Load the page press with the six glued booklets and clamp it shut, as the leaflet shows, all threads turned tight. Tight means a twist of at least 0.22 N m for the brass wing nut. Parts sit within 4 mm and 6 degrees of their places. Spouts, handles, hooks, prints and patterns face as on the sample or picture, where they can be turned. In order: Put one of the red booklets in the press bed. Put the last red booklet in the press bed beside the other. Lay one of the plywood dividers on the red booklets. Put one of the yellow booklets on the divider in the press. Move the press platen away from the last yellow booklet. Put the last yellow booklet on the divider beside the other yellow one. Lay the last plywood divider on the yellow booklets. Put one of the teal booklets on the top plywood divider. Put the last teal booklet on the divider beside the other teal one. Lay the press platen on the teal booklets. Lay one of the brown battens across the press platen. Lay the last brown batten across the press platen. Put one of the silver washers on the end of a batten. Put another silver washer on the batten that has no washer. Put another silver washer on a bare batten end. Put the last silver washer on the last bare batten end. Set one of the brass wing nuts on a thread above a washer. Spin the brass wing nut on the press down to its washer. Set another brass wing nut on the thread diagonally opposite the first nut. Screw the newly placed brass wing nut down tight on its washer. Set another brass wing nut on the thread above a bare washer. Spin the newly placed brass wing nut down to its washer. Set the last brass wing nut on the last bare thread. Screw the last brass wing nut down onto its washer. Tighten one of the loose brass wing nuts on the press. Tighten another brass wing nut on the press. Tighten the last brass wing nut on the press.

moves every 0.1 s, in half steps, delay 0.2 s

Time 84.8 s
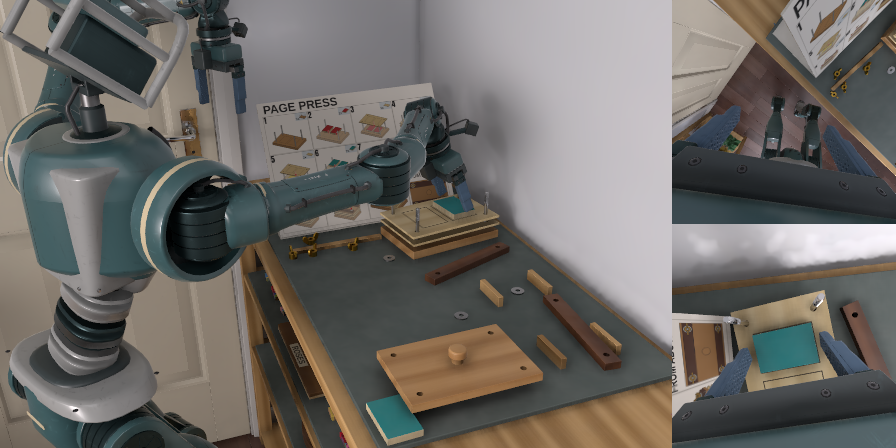C526 R560654602534593515544498410091e520609522 L442606610500600499573499432110e368564623

R484440446498502504500e524468448
R478460422498502506500e532476422
R472478404496502508500
R472492396496502508500
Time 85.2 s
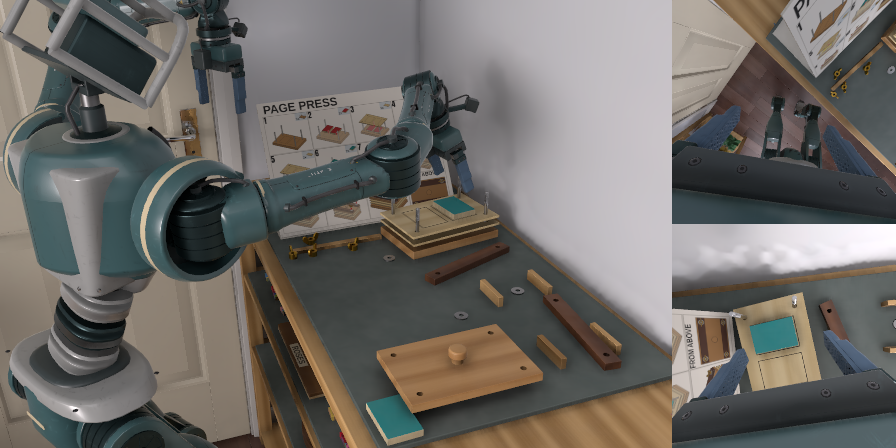C526 R557643591532594514543498410100e525603511 L442606610500600499573499432110e368564623

R470500394496502508500
R468504394496502508500
R470502394496502508500e506504402
R470504394496502510500e498500400
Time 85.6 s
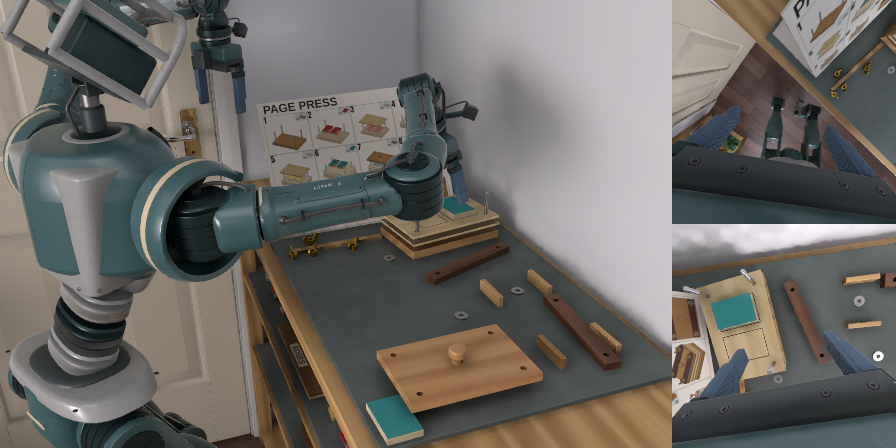C526 R550642566527596511542498409100e530605489 L442606610500600499573499432110e368564623

R470504394496502510500
R470502394496502508500
R470500394496502508500
R468504392496504508500
